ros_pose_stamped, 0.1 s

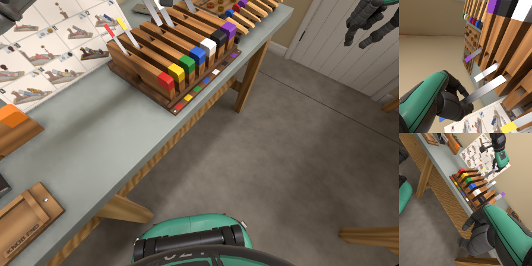R 472 -403 970, 0 -1 -100, 34 94 0, 6, tips 15 32 124, 16 62 125, 7 44 74, -10 40 66, -21 39 59. L 711 60 987, 51 52 -68, -70 71 1, 4, tips 16 -33 125, 15 -62 125, 7 -44 67, -10 -41 60, -22 -40 55. Base. Camera 167 -11 1196, 48 -9 -88, -14 -99 3
right_pose: {position: {x: 0.4720, y: -0.4031, z: 0.9697}, orientation: {x: 0.173, y: 0.985, z: -0.003, w: 0.003}}
right_gripper: {position: 0.0060}
right_thumb: {thumb_x: 0.0149, thumb_y: 0.0320, thumb_z: 0.1243}
right_index: {index_x: 0.0155, index_y: 0.0621, index_z: 0.1253}
right_middle: {middle_x: 0.0067, middle_y: 0.0439, middle_z: 0.0739}
right_ring: {ring_x: -0.0097, ring_y: 0.0402, ring_z: 0.0658}
right_little: {little_x: -0.0215, little_y: 0.0389, little_z: 0.0593}
left_pose: {position: {x: 0.7113, y: 0.0603, z: 0.9867}, orientation: {x: -0.347, y: 0.850, z: 0.156, w: 0.365}}
left_gripper: {position: 0.0045}
left_thumb: {thumb_x: 0.0156, thumb_y: -0.0333, thumb_z: 0.1247}
left_index: {index_x: 0.0154, index_y: -0.0618, index_z: 0.1255}
left_middle: {middle_x: 0.0068, middle_y: -0.0436, middle_z: 0.0671}
left_ring: {ring_x: -0.0104, ring_y: -0.0414, ring_z: 0.0598}
left_little: {little_x: -0.0217, little_y: -0.0405, little_z: 0.0546}
base: {forward: 0.0000, left: 0.0000, turn_left: 0.000}

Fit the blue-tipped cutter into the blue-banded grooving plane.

right_pose: {position: {x: 0.4719, y: -0.4028, z: 0.9699}, orientation: {x: 0.173, y: 0.985, z: -0.003, w: 0.003}}
right_gripper: {position: 0.0059}
right_thumb: {thumb_x: 0.0149, thumb_y: 0.0318, thumb_z: 0.1243}
right_index: {index_x: 0.0151, index_y: 0.0616, index_z: 0.1253}
right_middle: {middle_x: 0.0067, middle_y: 0.0439, middle_z: 0.0741}
right_ring: {ring_x: -0.0098, ring_y: 0.0402, ring_z: 0.0654}
right_little: {little_x: -0.0212, little_y: 0.0390, little_z: 0.0594}
left_pose: {position: {x: 0.7237, y: 0.0584, z: 0.9693}, orientation: {x: -0.344, y: 0.850, z: 0.152, w: 0.369}}
left_gripper: {position: 0.0000}
left_thumb: {thumb_x: 0.0161, thumb_y: -0.0404, thumb_z: 0.1230}
left_index: {index_x: 0.0163, index_y: -0.0551, index_z: 0.1237}
left_middle: {middle_x: 0.0067, middle_y: -0.0436, middle_z: 0.0669}
left_ring: {ring_x: -0.0106, ring_y: -0.0416, ring_z: 0.0594}
left_little: {little_x: -0.0213, little_y: -0.0405, little_z: 0.0549}
base: {forward: 0.0000, left: -0.0001, turn_left: -0.001}
